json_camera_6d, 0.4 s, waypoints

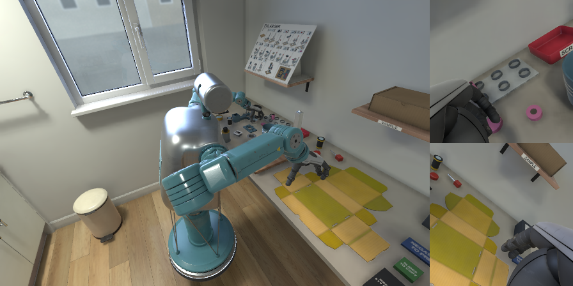R 298 117 664, 9 82 57, 97 -20 15, 96, tips 15 -12 123, 21 106 124, 4 106 125. L 307 -154 1452, 18 92 36, -90 31 -32, 20, tips 17 -23 106, 17 -72 108, 7 -43 74. Base. Camera 1541, -9 -82 -57
{"right": {"position": [0.298, 0.117, 0.664], "rotation": [-0.236, -0.535, 0.812, 0.968, -0.205, 0.146], "gripper": 0.096, "thumb": [0.015, -0.012, 0.123], "index": [0.021, 0.106, 0.124], "middle": [0.004, 0.106, 0.125]}, "left": {"position": [0.307, -0.154, 1.452], "rotation": [0.406, 0.262, -0.876, -0.895, 0.307, -0.323], "gripper": 0.020, "thumb": [0.017, -0.023, 0.106], "index": [0.017, -0.072, 0.108], "middle": [0.007, -0.043, 0.074]}, "base": [0.000, 0.000, 0.000]}

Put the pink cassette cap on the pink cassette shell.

{"right": {"position": [0.298, 0.118, 0.664], "rotation": [-0.236, -0.535, 0.811, 0.968, -0.205, 0.146], "gripper": 0.096, "thumb": [0.015, -0.012, 0.123], "index": [0.021, 0.106, 0.124], "middle": [0.004, 0.106, 0.125]}, "left": {"position": [0.368, -0.116, 1.442], "rotation": [0.429, 0.209, -0.879, -0.876, 0.334, -0.348], "gripper": 0.020, "thumb": [0.016, -0.022, 0.106], "index": [0.017, -0.072, 0.107], "middle": [0.007, -0.044, 0.074]}, "base": [0.000, 0.000, 0.000]}
